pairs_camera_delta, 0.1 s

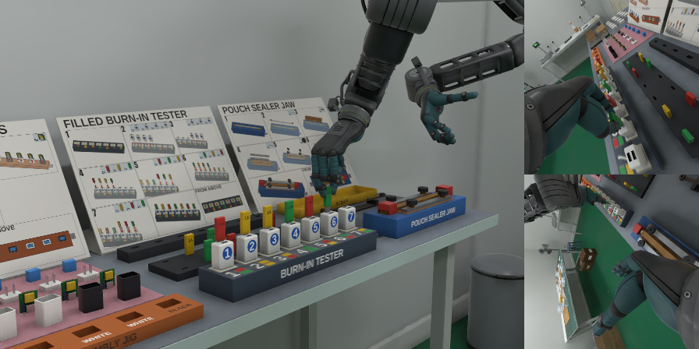R 452 -139 1482, 58 13 -80, -59 75 -30, 96, tips 15 -12 123, 21 106 124, 4 106 125, -13 107 122. L 130 30 1277, 0 98 18, 67 -13 73, 5, tips 15 -33 123, 16 -61 124, 7 -45 64, -10 -42 56. Base. Camera 391, 0 -98 -18

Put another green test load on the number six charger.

R: position x=+0 y=+0 z=+0 thumb thumb_x=+0 thumb_y=+0 thumb_z=+0 index index_x=+0 index_y=+0 index_z=+0 middle middle_x=+0 middle_y=+0 middle_z=+0 ring ring_x=+0 ring_y=+0 ring_z=+0 | L: position x=+0 y=+3 z=+0 rotation rx=+0.0 ry=+0.0 rz=+0.1 grip=-5 thumb thumb_x=+1 thumb_y=-12 thumb_z=-4 index index_x=+2 index_y=+12 index_z=-4 middle middle_x=+0 middle_y=+0 middle_z=+0 ring ring_x=+0 ring_y=+0 ring_z=+0 | base forward=+0 left=+0 turn_left=+0.0
